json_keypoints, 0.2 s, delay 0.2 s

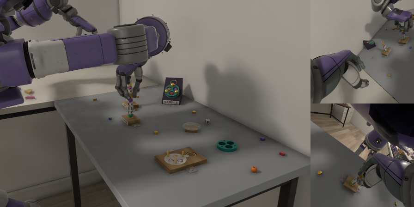R 486 -30 898, 0 -1 -100, -100 -5 0, 9, tips 15 35 124, 24 58 126, 6 59 125, -10 40 66. L 450 320 1001, 0 0 -100, -92 39 0, 36, tips 15 -21 125, 24 -72 125, 6 -72 125, -10 -40 66. Base. Camera 98 -922 1214, 45 83 -34, 88 -47 0
{"right": {"points": [485.4, -29.3, 1018.1, 500.3, -29.5, 898.1, 471.4, -30.9, 898.0], "thumb": [15.1, 34.7, 124.5], "index": [24.4, 58.2, 125.7], "middle": [5.8, 59.2, 125.3], "ring": [-10.3, 40.4, 65.7]}, "left": {"points": [450.0, 319.7, 1120.6, 423.9, 330.7, 1000.7, 475.6, 308.7, 1000.5], "thumb": [15.0, -20.9, 124.6], "index": [23.7, -72.0, 125.2], "middle": [6.0, -72.1, 125.5], "ring": [-9.8, -40.0, 66.0]}, "base": [0.0, 0.0, 0.000]}

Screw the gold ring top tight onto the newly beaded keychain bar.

{"right": {"points": [484.3, -31.1, 1017.5, 493.2, -37.1, 897.6, 476.4, -26.2, 897.5], "thumb": [16.8, 49.2, 119.5], "index": [22.7, 51.6, 123.4], "middle": [5.7, 52.9, 122.8], "ring": [-10.4, 40.4, 62.7]}, "left": {"points": [450.1, 319.7, 1120.6, 423.8, 330.8, 1000.7, 475.9, 308.6, 1000.6], "thumb": [15.1, -21.5, 124.7], "index": [23.7, -72.0, 125.3], "middle": [6.0, -72.2, 125.4], "ring": [-9.8, -40.0, 66.1]}}
